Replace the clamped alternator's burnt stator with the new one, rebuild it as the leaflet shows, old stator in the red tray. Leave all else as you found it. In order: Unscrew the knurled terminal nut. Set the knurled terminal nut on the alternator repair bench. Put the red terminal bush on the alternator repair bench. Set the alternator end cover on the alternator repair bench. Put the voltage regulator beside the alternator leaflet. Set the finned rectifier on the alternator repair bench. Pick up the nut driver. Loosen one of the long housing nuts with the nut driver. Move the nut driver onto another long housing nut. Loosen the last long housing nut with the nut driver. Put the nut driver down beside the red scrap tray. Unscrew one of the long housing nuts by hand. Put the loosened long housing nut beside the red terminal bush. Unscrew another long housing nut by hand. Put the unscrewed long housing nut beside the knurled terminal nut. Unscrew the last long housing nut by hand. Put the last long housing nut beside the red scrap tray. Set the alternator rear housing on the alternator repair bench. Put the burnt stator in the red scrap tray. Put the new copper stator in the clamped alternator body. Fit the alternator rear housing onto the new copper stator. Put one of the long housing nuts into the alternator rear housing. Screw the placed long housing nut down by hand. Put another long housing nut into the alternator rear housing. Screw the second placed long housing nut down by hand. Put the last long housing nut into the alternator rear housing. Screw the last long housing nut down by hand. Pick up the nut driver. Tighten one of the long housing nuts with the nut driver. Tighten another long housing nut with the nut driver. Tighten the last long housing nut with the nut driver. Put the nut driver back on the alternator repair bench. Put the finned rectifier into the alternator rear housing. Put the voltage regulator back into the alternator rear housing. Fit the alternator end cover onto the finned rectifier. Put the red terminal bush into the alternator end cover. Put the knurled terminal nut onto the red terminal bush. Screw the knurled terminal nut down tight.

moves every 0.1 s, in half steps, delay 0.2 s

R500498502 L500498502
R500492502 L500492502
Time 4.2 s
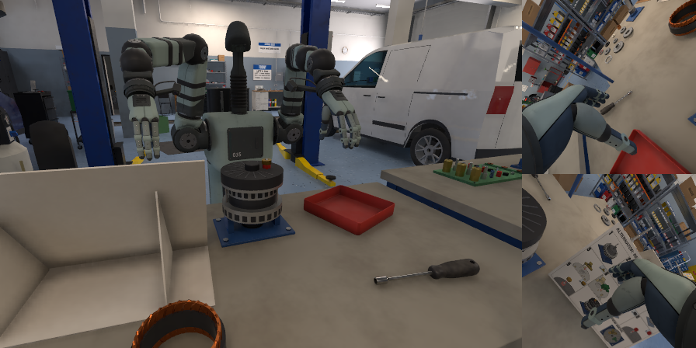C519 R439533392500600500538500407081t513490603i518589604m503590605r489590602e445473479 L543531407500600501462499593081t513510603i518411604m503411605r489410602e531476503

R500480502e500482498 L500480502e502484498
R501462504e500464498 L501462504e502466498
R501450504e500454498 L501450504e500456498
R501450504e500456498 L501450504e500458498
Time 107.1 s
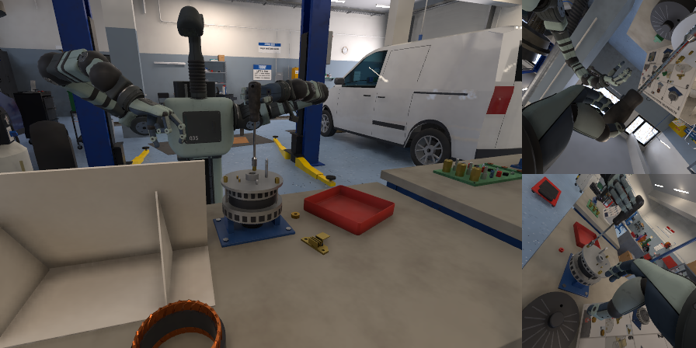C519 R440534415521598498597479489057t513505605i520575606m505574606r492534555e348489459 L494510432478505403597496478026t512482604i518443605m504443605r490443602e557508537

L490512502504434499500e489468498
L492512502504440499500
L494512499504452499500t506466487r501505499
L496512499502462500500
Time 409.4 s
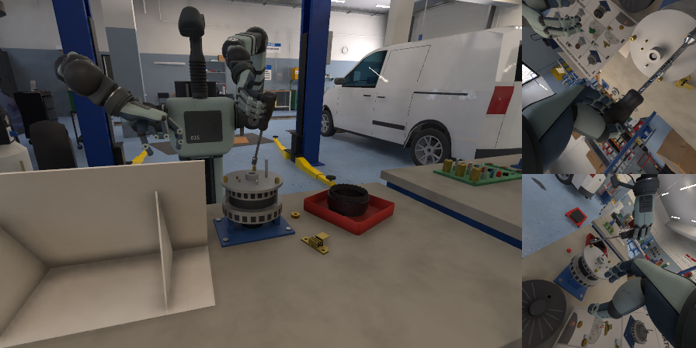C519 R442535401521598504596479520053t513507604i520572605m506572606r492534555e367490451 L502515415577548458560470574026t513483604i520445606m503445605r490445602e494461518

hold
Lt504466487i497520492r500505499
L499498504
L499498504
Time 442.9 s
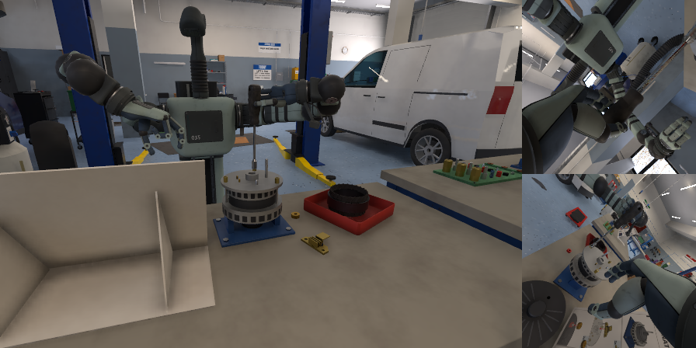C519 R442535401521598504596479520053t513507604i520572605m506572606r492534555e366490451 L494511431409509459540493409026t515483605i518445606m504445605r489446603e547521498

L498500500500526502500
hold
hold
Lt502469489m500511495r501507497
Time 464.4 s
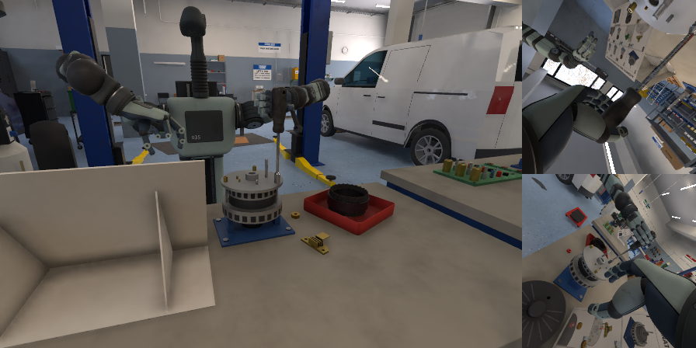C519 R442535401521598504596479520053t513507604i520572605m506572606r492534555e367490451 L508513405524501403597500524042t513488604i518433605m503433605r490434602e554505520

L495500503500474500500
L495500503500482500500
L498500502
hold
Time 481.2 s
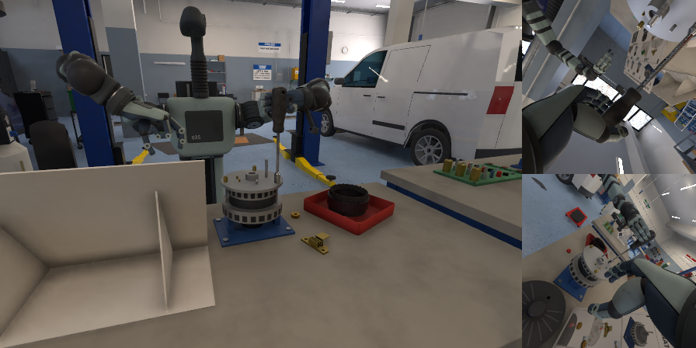C519 R442535401521598504596479520053t513507604i520572605m506572606r492534555e367490451 L509513406489501401599500489042t513488605i517434605m503433606r489433602e553504519

hold
hold
hold
L496498503500494500500
L496498503500486500500
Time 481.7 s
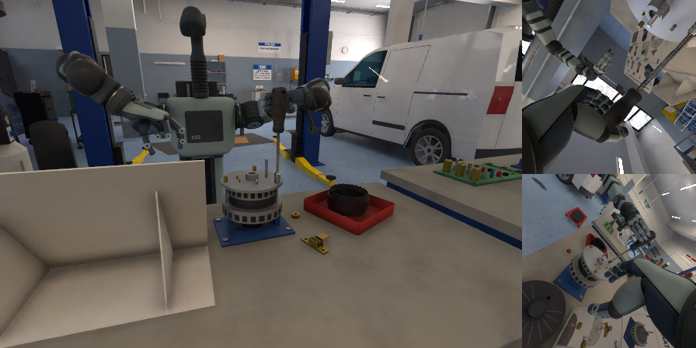C519 R442535401521598504596479520053t513507604i520572605m506572606r492534555e367490451 L509513406489501401599500489042t513488605i517434605m504433606r489433602e553504519

L495498503500478500500e502498508
L494500501500470500500
L494500501500468500500
L494502501500466500500
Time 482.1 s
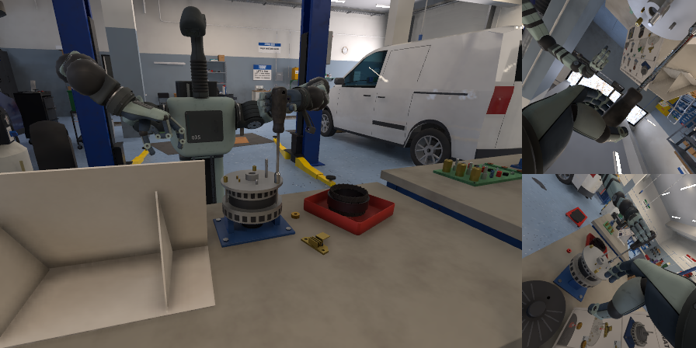C519 R442535401521598504596479520053t513507604i520572605m506572606r492534555e367490451 L509513406498501400600500498042t513488605i517434605m504433606r489433602e554503521

L494502501500466500500
L494500501500466500500
L494500501500468500500
L495500503500472500500
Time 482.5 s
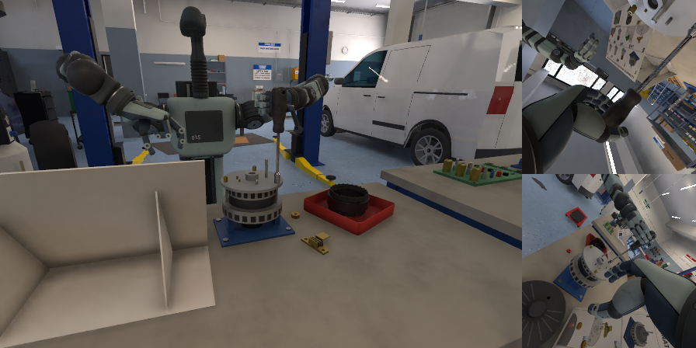C519 R442535401521598504596479520053t513507604i520572605m506572606r492534555e367490451 L509513406523501403597500523042t513488605i517434605m504433606r489433602e552500522

L496500503500478500500
L498498502498484500500
hold
hold
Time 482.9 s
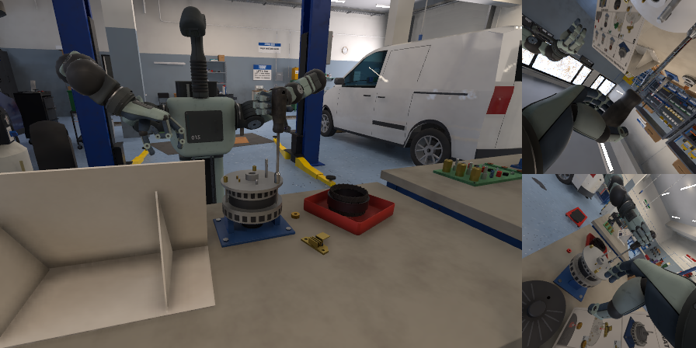C519 R442535401521598504596479520053t513507604i520572605m506572606r492534555e367490451 L509513406542501409591500542042t513488605i517434605m504433606r489433602e549496519

hold
Lt500496500i500504500m500504500r500503500
Lt500495500i500505500m500506500r500505500
Lt500495500i500505500r500505500
Lt500495500i500506500m500506500r500505500
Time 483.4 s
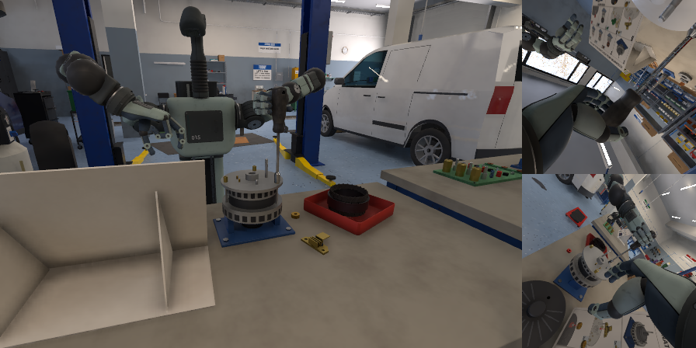C519 R442535401521598504596479520053t513507604i520572605m506572606r492534555e367490451 L509513406545500411589501545041t513488605i517434605m504434606r489433602e549495519

Lt500495500i500506500m500506500r500505500
Lt500495500i501506500m500506500r500505500
Lt500493498i500503499m500502499r500506500
Lt502479494i500509497m500504497r500503499
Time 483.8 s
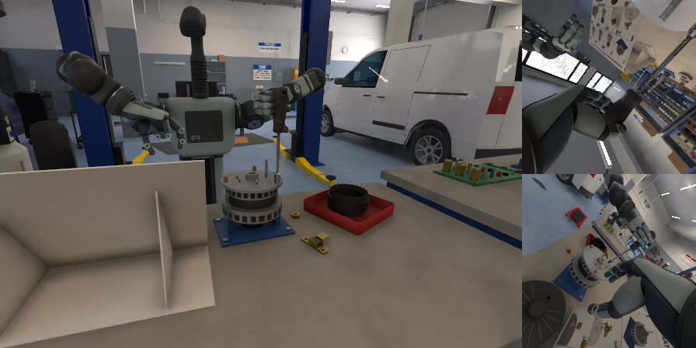C519 R442535401521598504596479520053t513507604i520572605m506572606r492534555e367490451 L509513406545500411589501545029t513483605i517441606m504441606r489440602e549495519

Lt503467488i499515495m500508497r501504499
Lt503465486i499517494m500509496r501505499
Li499518494m500510497
hold
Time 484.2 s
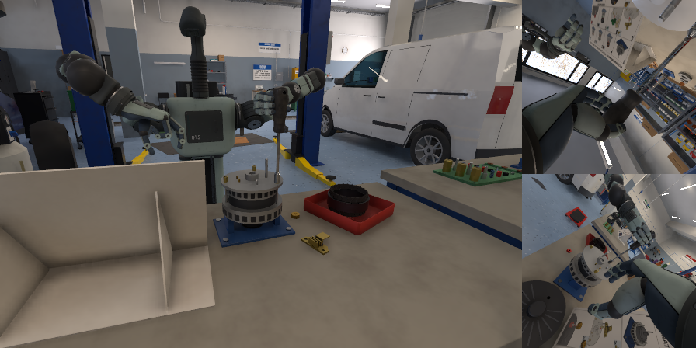C519 R442535401521598504596479520053t513507604i520572605m506572606r492534555e367490451 L509513406545500411589500545026t513482604i517443605m504442605r489442602e549495519

Lr500506498
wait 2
L496494501
L496490501502496502500
L496492499502486502500
L496496499500474500500
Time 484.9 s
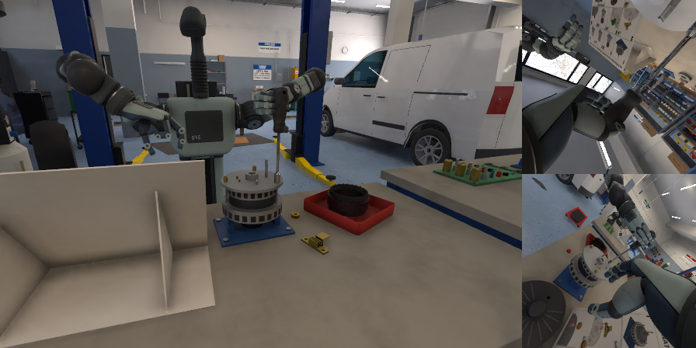C519 R442535401521598504596479520053t513507604i520572605m506572606r492534555e367490451 L509513406545500411589500545026t512481604i516443605m503442605r489442602e549495519

L494500499500468500500
L492498500500468500500
L496498501500480500500
hold
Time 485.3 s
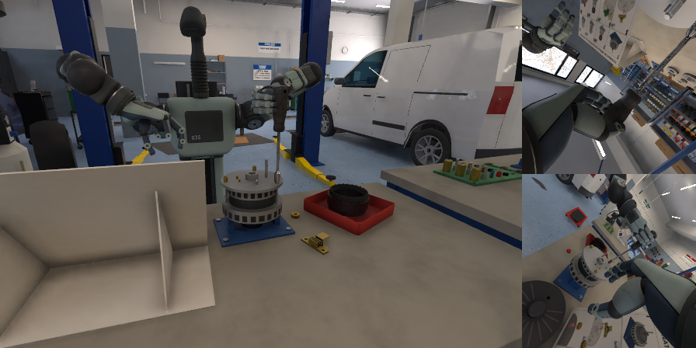C519 R442535401521598504596479520053t513507604i520572605m506572606r492534555e367490451 L509513406556501417583499556026t512481604i516443605m503442605r489442602e543489515

L501498504498496502500i501517494r501504499
hold
hold
L500500500502484500500e476494472
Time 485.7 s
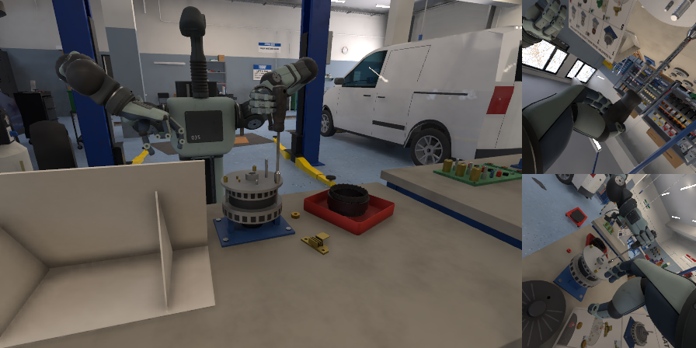C519 R442535401521598504596479520053t513507604i520572605m506572606r492534555e367490451 L508513406565501424576500565026t512482605i517444605m503443605r489442602e539487512

L498500498500470500500
L496500499500476500500
Lt503465486r500502500
L503500504500496502500
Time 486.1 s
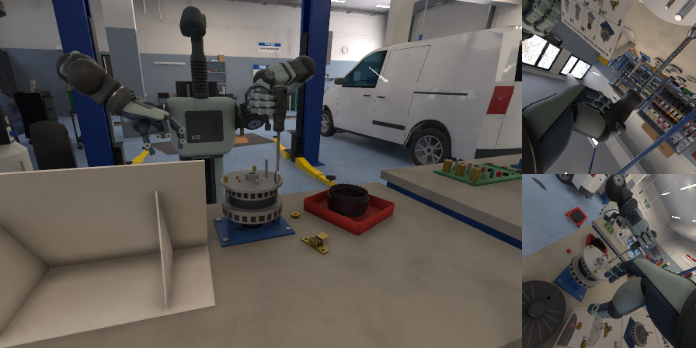C519 R442535401521598504596479520053t513507604i520572605m506572606r492534555e367490451 L508512405572501430570499572026t513482605i518444605m503443605r490443601e535485507

hold
hold
L500500500500484500500
L500500500500474500500
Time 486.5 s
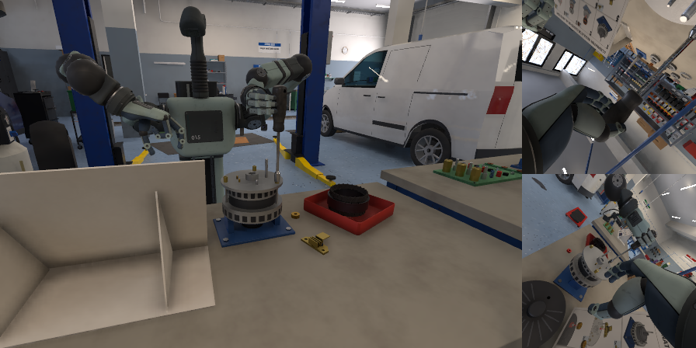C519 R442535401521598504596479520053t513507604i520572605m506572606r492534555e367490451 L508512405574501433567500574025t513482605i518444605m503443604r490443601e533484506

L498500498500468500500
L498500498500470500500
L498500502500480500500
L501500504500490502500
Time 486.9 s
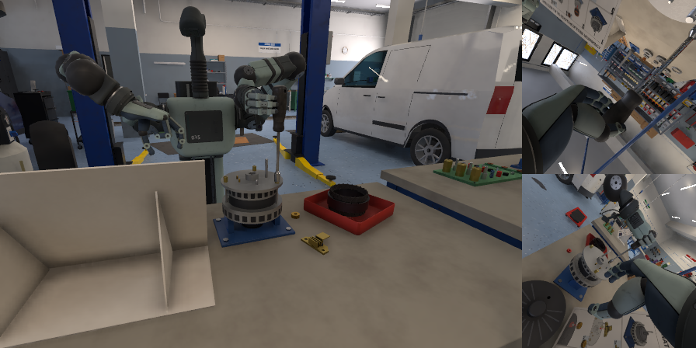C519 R442535401521598504596479520053t513507604i520572605m506572606r492534555e367490451 L508512405582501443557500582026t513482605i518444605m503443604r490443602e525483499

hold
hold
L500500500500486500500
L500500498500474500500e428496466
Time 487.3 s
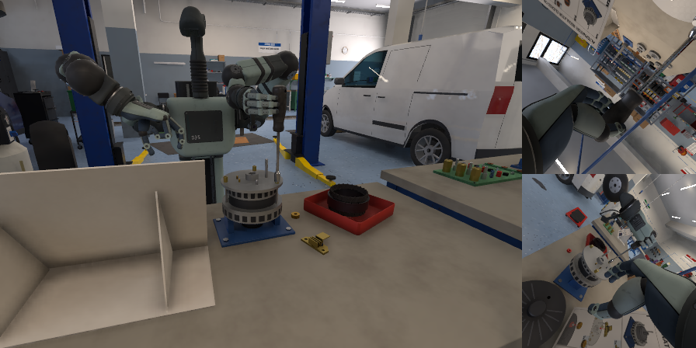C519 R442535401521598504596479520053t513507604i520572605m506572606r492534555e367490451 L508512405587501450550500587026t513482605i518444605m503443604r490443602e519483495

L498500498500468500500e408490468
L498500500500470500500t504464485i499516495m501507498r500503499e407490476
L500500502500480500500
hold
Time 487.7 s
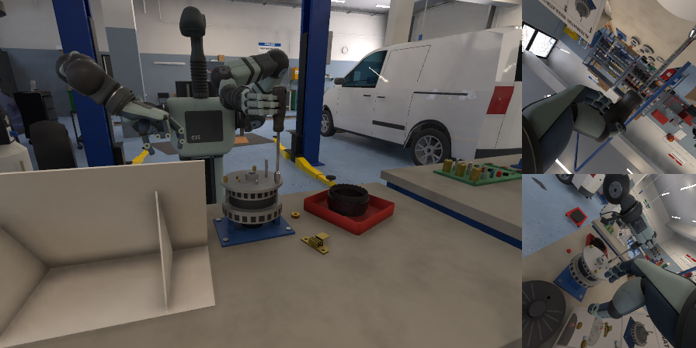C519 R442535401521598504596479520053t513507604i520572605m506572606r492534555e367490451 L508512405593501462538500593026t513482605i518445605m503443604r490443602e508482491

hold
hold
L501498504500510502500e509486514
L501500506500522502500e528474535
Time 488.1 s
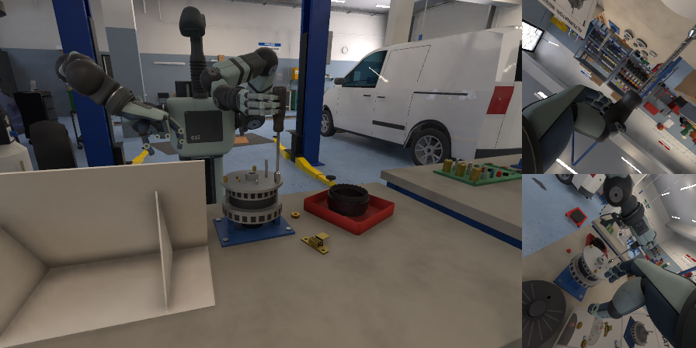C519 R442535401521598504596479520053t513507604i520572605m506572606r492534555e367490451 L508512405595501469531499595026t513482605i518444605m504443604r490443601e501481490

L504500507500528500500
L504500507500530500500
L503500505500532500500
L505496505498532500500
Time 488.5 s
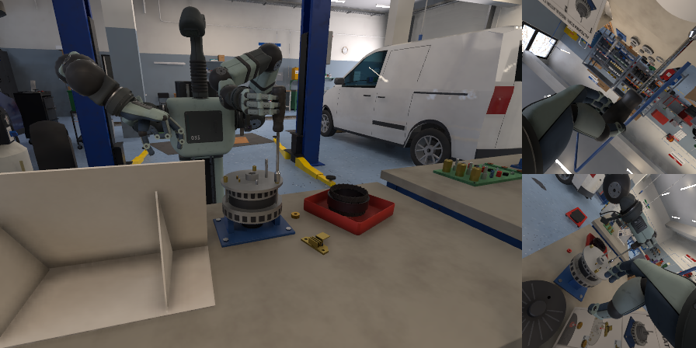C519 R442535401521598504596479520053t513507604i520572605m506572606r492534555e367490451 L508512405590501457543499590026t513481605i518444605m504443605r489442602e507477495

L504496507498530500500
L502496508498528500500
L501494506498520500500
Lt504466486i499519493m500510497
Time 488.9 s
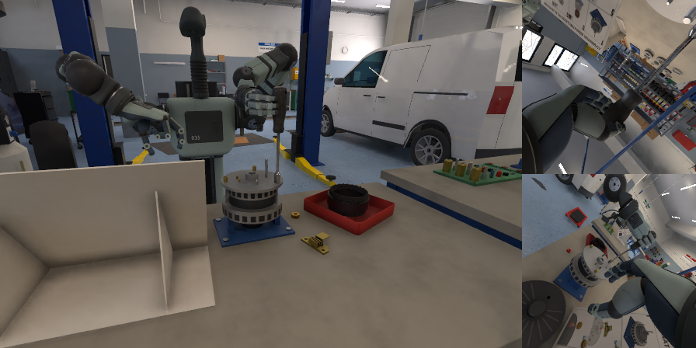C519 R442535401521598504596479520053t513507604i520572605m506572606r492534555e367490451 L508513405579501438562499579026t513481605i518443605m504442605r489441602e521476505

hold
hold
L499498504500518500500
L501496506500530500500
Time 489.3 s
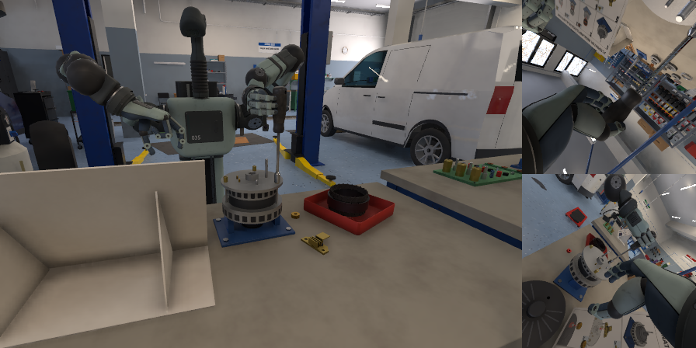C519 R442535401521598504596479520053t513507604i520572605m506572606r492534555e367490451 L509513405573501432568500573026t514480604i519442606m504441606r490440602e525476509

L501496506498524500500
L498496502498512500500
Lt502468487
hold
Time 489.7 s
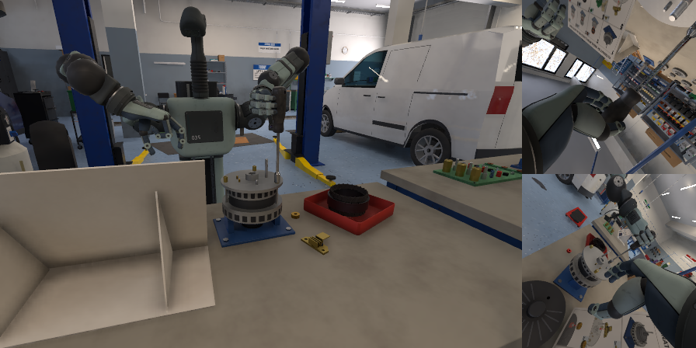C519 R443535401521598504596479520053t513507604i520572605m506572606r492534555e367490451 L509513406564501423577499564025t514479604i519442606m504441606r490440602e532478514

L496496503498504500500
L499496504498518500500
L501496506498530500500
L499496506498524500500
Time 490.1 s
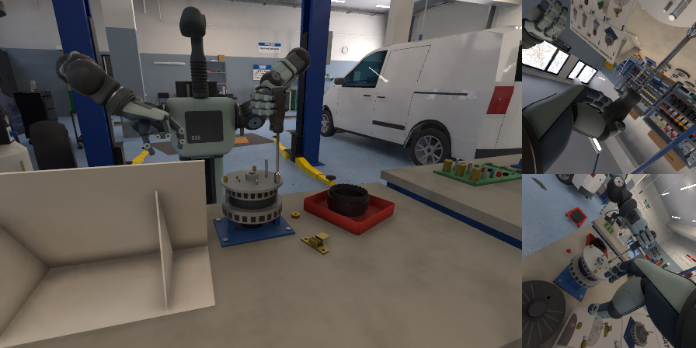C519 R442535401521598504596479520053t513507604i520572605m506572606r492534555e367490451 L509513405563501423577499563025t514479604i519442606m504441606r490440602e532478515

L497496505
hold
hold
L497496505500518500500e526524507
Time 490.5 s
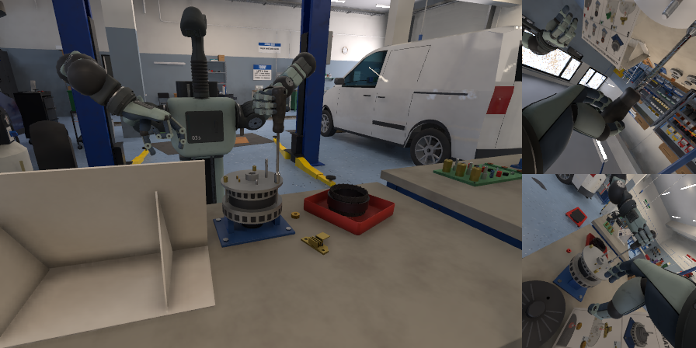C519 R443535401521598504596479520053t513507604i520572605m506572606r492534555e366490451 L509513405552501415585500552024t514479604i519442606m504441606r490440602e538482518

L499496506500532500500
L499496506498526500500
hold
Lt502471488i498521492m499512495r501507498
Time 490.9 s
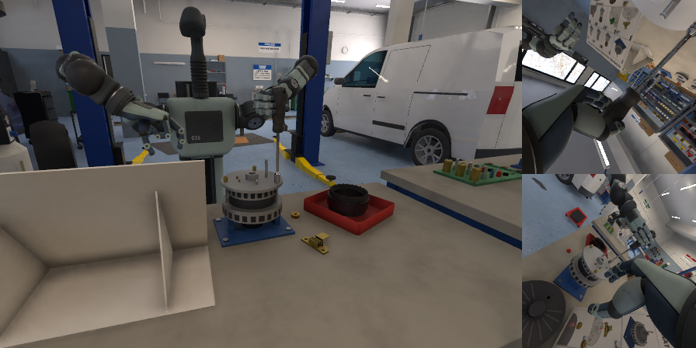C519 R442535401521598504596479520053t513507604i520572605m506572606r492534555e366490451 L509513405547502412588499547024t514479604i519442606m504442606r490440602e542485520

hold
L495494505498506500500
L497494507498516500500
L497494507498524500500
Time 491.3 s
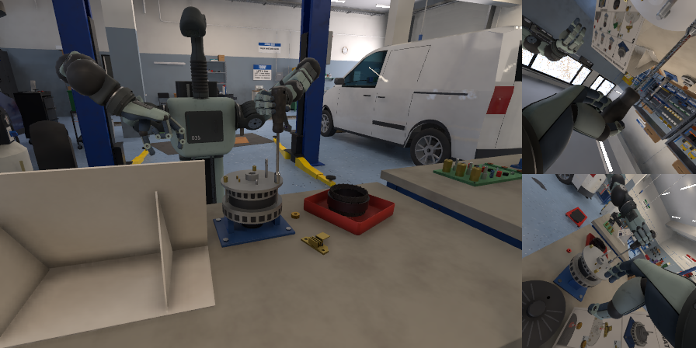C519 R442535401521598504596479520053t513507604i520572605m506572606r492534555e366490451 L509513405540501409591499540024t513478604i518442606m503442606r490440602e543486520

L497494507498520502500
hold
hold
hold
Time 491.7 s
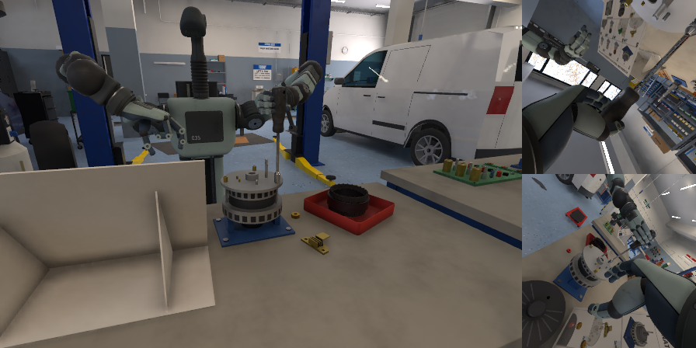C519 R443535401521598504596479520053t513507604i520572605m506572606r492534555e366490451 L509513405531501405595500531023t513478603i518442606m503442606r490440602e545489521

L495494507498514500500
L497494507498524500500
L497494507498520500500
hold
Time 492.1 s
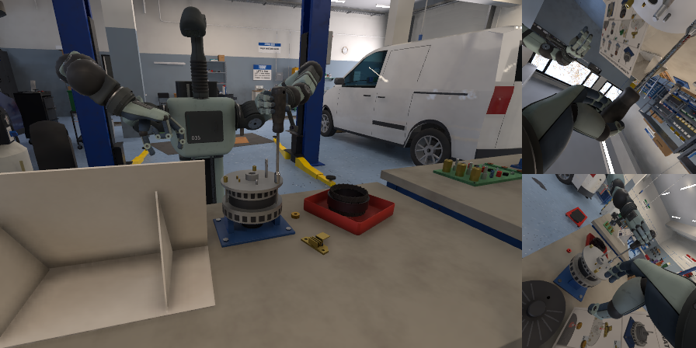C519 R442535401521598504596479520053t513507604i520572605m506572606r492534555e366490451 L509513405528501404596500528023t513478603i518442606m503442606r490440602e546489521

hold
L495494507498516500500
L497494507498526500500
L499494506498522502500
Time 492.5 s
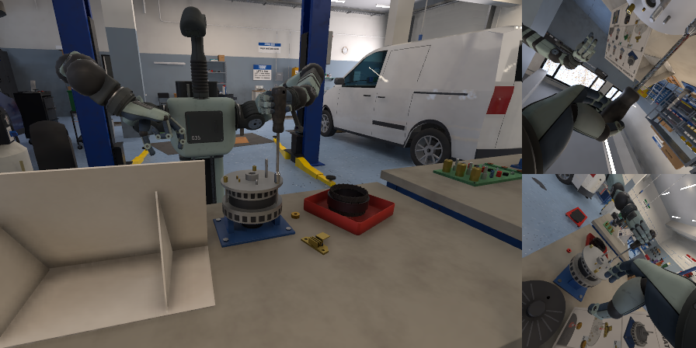C519 R442535401521598504596479520053t513507604i520572605m506572606r492534555e366490451 L509513405521501402598499521023t513478603i518442606m503442606r490440602e547491522

hold
hold
L495494507500514500500
L498494509500524500500
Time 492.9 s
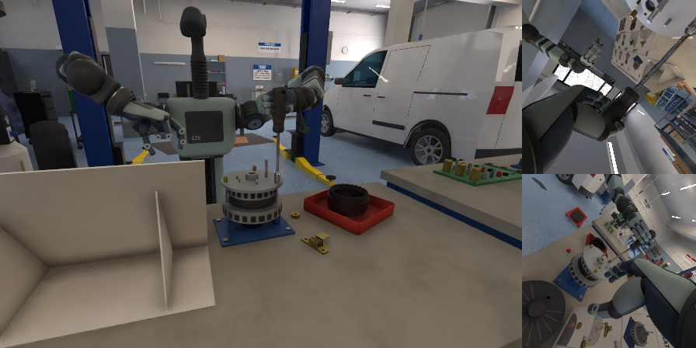C519 R442535401521598504596479520053t513507604i520572605m506572606r492534555e366490451 L509513405510501400600500510023t513478603i518442606m503442606r490440602e548493521

L502494508498520502500t502471489i499520493m501512496r500507498
L501496506i499519493r500503500
hold
L497496507500500500500
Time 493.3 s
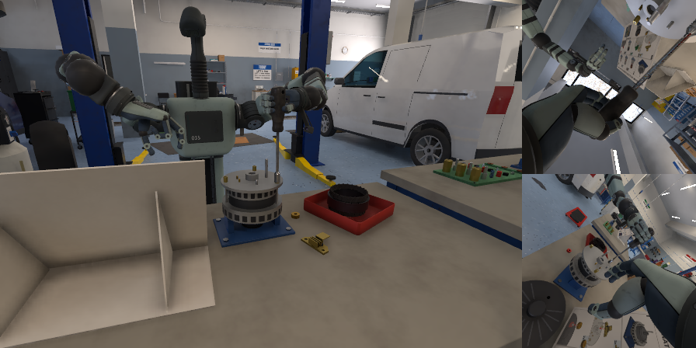C519 R442535401521598504596479520053t513507604i520572605m506572606r492534555e366490451 L509513405500501400600500500015t514473602i518446604m503446604r490443601e549495520

L497496507t501482494i500514496m500506498
Lt500493498i500505499m500502499r500501500
Lt500500499i500499500m500499500r500499500
Lt500500499
Lt500499500m500499500r500499500
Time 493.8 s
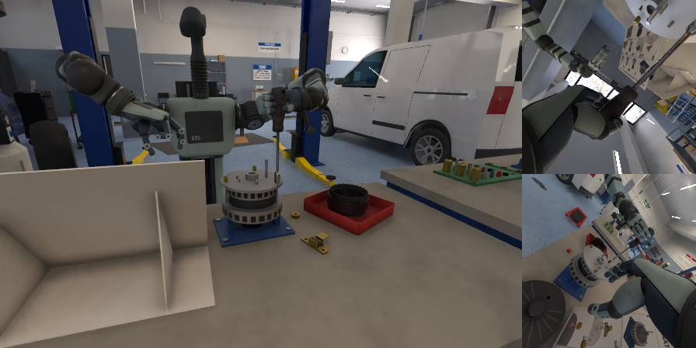C519 R442535401521598504596479520053t513507604i520572605m506572606r492534555e366490451 L509513405498500400600500498015t514474603i517446605m504446605r490444602e549495520

Lt500499500i500500499r500498500
Lt499501500i500498500m500497500r500496500
Lt499506500i500493500m500491499r500493500
Lt498512501i500489500m500487499r500492500
Lt498513501i500489500m499492500
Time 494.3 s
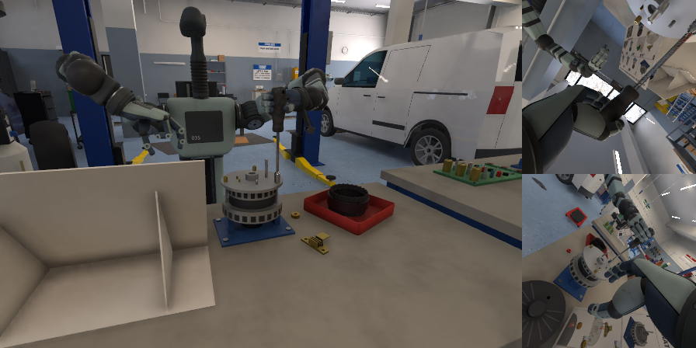C519 R442535401521598504596479520053t513507604i520572605m506572606r492534555e366490451 L509512405498500400600500498021t514477603i517443605m504444605r490441602e549495520

Lt499507501i500496500
Lt500502501
Lt500499500
Lr499500500
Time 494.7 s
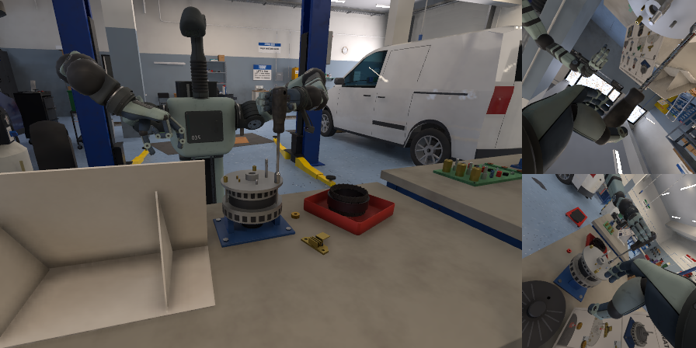C519 R442535401521598504596479520053t513507604i520572605m506572606r492534555e367490451 L509512406498500400600500498043t512488604i517432605m504433605r490433602e549495520

Lt500499500
hold
hold
L496498503500494500500
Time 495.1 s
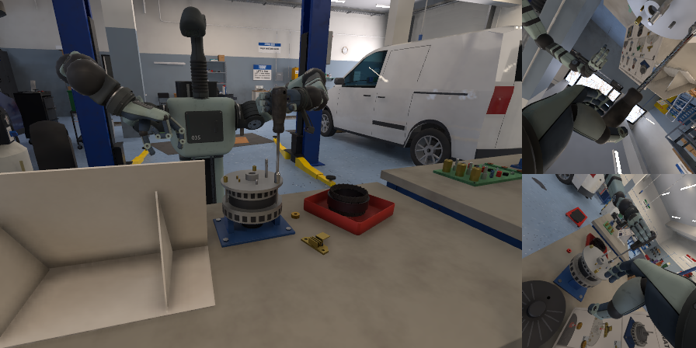C519 R442535401521598504596479520053t513507604i520572605m506572606r492534555e367490451 L509512406498500400600500498042t513488604i517433605m503433605r489433602e549495520

L496500503500486500500
L495500503500478500500
L495500503500472500500
L492500502500468500500
